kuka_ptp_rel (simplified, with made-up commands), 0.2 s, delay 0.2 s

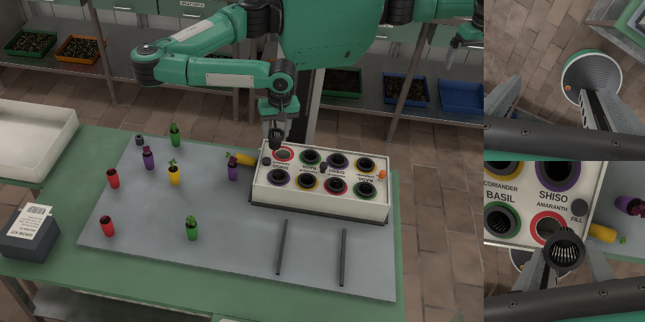R joints 90 58 -85 130 -87 94 71, 437 -238 176, 0 -1 -100, 1 -100 1, 52. L joints 108 71 -75 126 -66 111 -119, 398 331 338, 0 0 -100, 0 -100 0, 110. Torso joints 658. Base. Camera 1403 -512 1110, -68 12 -73, 17 99 1

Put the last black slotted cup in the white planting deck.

R: PTP_REL {A1 -0.77, A2 -0.58, A3 -0.37, A4 -0.23, A5 -0.81, A6 -0.65, A7 0.83}
R: GRIP(49.1)
L: PTP_REL {A1 -0.03, A2 0.04, A3 -0.01, A4 -0.01, A5 -0.03, A6 -0.01, A7 -0.06}
